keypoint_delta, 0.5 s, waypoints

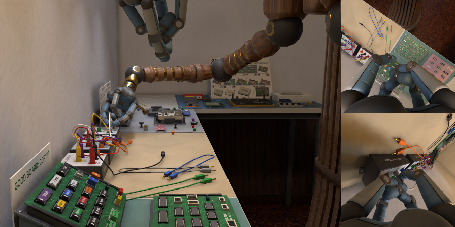R -223 308 1468, -24 59 -77, -18 -81 -56, 0, tips 0 20 150, 13 4 176, 0 -24 107, -13 4 176. L -11 16 812, 21 93 30, 97 -15 -19, 0, tips 0 -20 150, 20 0 179, 0 24 108, -20 0 179. Base. Camera 383, 0 18 98, 100 0 0

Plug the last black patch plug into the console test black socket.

R500502498500501501500501501t500506493i510498502m500498505r489498502 L501500500497500500497500500t500494491i501500500m500502505r500500499 B500500500
